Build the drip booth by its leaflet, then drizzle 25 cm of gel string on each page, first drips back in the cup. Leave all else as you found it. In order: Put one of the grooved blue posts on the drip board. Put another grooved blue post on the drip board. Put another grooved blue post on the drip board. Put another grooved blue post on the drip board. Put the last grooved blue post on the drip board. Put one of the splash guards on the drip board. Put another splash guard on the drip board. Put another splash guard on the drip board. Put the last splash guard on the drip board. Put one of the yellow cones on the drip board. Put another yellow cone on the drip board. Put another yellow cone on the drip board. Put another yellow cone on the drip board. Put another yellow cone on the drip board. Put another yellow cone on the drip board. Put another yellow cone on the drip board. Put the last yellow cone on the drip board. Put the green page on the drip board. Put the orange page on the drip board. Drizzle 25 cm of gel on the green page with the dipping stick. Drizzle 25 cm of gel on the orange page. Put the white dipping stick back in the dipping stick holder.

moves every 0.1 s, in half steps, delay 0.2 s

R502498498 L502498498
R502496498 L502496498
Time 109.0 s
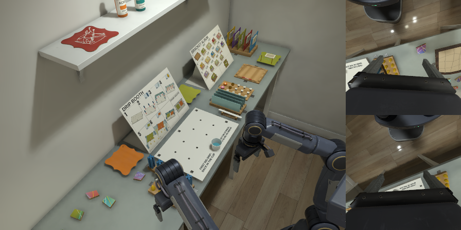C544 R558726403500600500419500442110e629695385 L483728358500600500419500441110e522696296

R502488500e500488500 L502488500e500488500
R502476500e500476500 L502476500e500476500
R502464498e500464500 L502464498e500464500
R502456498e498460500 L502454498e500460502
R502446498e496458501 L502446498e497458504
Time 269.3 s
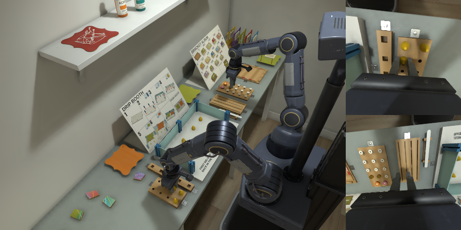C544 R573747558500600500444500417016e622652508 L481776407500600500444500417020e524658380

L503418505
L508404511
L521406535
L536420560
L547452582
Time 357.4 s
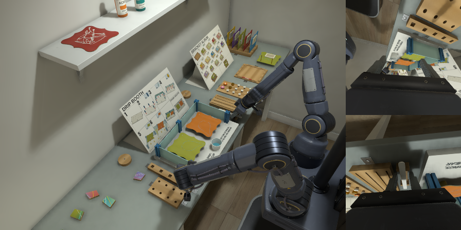C544 R571777527460588527444500417032e641662506 L506742410518574564404500528095e557652361

R500412498500500500534
R500404498
R502410498
R502426498500498500500
R500448498
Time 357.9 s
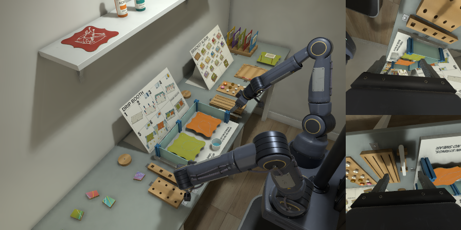C544 R571757527460588528444501417080e654654497 L506742410519574564404500528095e557652361

R500474500
R500490500
hold
hold
hold
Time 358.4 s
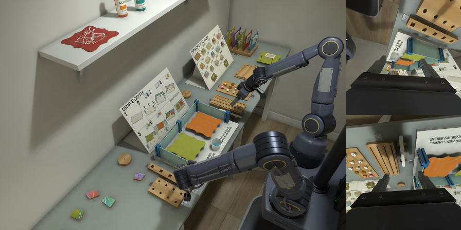C544 R571748527460588527445501417080e657653494 L505742410518574564404500528095e557652361

hold
hold
hold
hold
hold
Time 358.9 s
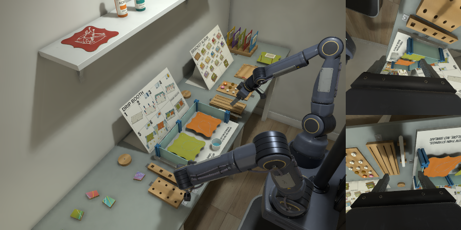C544 R571748527460588527445501417080e657653494 L506742410518574564404500528095e557652361

hold
hold
hold
hold
hold
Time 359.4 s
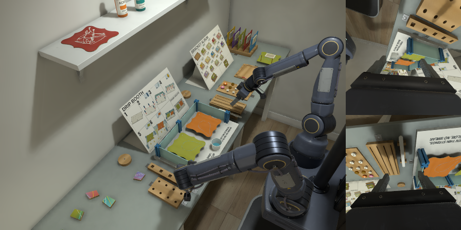C544 R571748527460588527445501417080e657653494 L506742410518574564404500528095e557652361

hold
hold
hold
hold
hold
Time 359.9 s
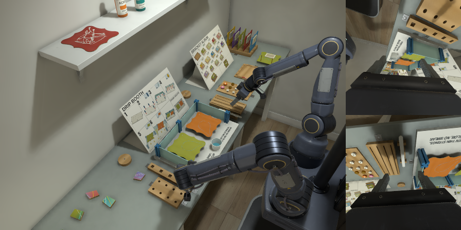C544 R571748527460588527445501417080e657653494 L506742410518574564404500528095e557652361

done
